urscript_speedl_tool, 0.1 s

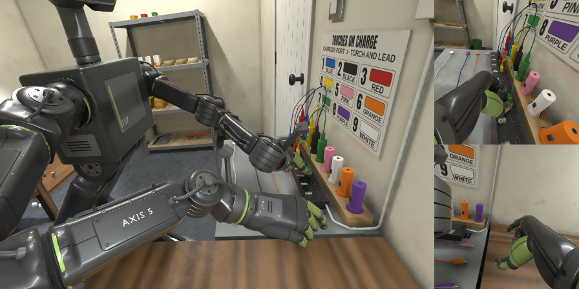R 124 353 316, 43 86 29, 88 -32 -36, 48, tips 15 4 124, 15 90 125, 6 43 74, -10 40 66, -21 39 59. L 230 388 554, 70 71 3, 3 1 -100, 2, tips 13 -36 123, 16 -61 125, 7 -45 63, -10 -43 56, -22 -41 51. Base. Camera 1241, -5 44 90, 99 11 0

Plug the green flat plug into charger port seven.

speedl(in_tool([0.000, 0.000, 0.000, 0.00, 0.00, 0.00]), a=5) # right
rq_move(126) # right
set_thumb([0.000, 0.000, 0.000]) # right
set_index([0.000, 0.000, 0.000]) # right
set_middle([0.000, 0.000, 0.000]) # right
set_ring([0.000, 0.000, 0.000]) # right
set_little([0.000, 0.000, 0.000]) # right
speedl(in_tool([-0.016, 0.004, 0.017, 0.00, 0.00, 0.00]), a=5) # left
rq_move(255) # left
set_thumb([0.000, 0.000, 0.000]) # left
set_index([0.000, 0.005, -0.010]) # left
set_middle([0.000, 0.000, 0.000]) # left
set_ring([0.000, 0.000, 0.000]) # left
set_little([0.000, 0.000, 0.000]) # left
set_base([0.000, 0.000, 0.00])
